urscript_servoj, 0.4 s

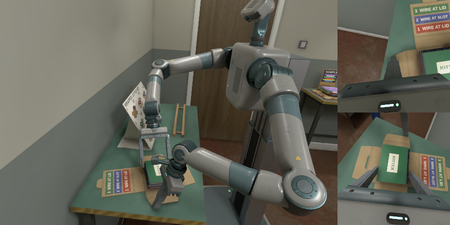R joints 79 4 -109 87 91 -39 -20, 518 215 45, -10 53 -84, 99 17 -1, 112. L joints 11 61 -26 119 -134 77 50, 517 427 18, 35 1 -94, 18 -98 6, 0. Torso joints 778. Base. Camera 540 1000 670, -8 -91 -42, -100 7 5
servoj([1.3844, 0.0658, -1.8985, 1.5200, 1.5865, -0.6793, -0.3409]) # right
rq_move(32) # right
servoj([0.1936, 1.0664, -0.4601, 2.0767, -2.3426, 1.3399, 0.8687]) # left
rq_move(255) # left
set_torso([0.778])
set_base([0.000, 0.000, 0.0000])

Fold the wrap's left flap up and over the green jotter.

servoj([1.3772, 0.0606, -1.9044, 1.5098, 1.5850, -0.6807, -0.3467]) # right
rq_move(52) # right
servoj([0.1344, 1.1320, -0.3568, 2.0222, -2.0542, 1.1628, 0.7767]) # left
set_base([0.000, 0.000, -0.0004])
